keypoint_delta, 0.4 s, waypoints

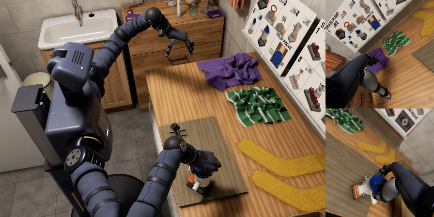R 96 903 541, 0 100 1, 99 0 16, 50, tips 14 13 124, 24 78 125, 6 78 125, -10 43 56, -22 42 51. L 30 760 1084, 0 100 0, -99 0 -14, 96, tips 15 12 123, 21 -106 124, 4 -106 125, -13 -107 122, -28 -104 102. Camera 1050, -4 72 69, 100 6 0

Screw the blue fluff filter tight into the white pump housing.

R499502501528500546473501452t504530493i498485497m500486496r500500500l501499501 L500500501
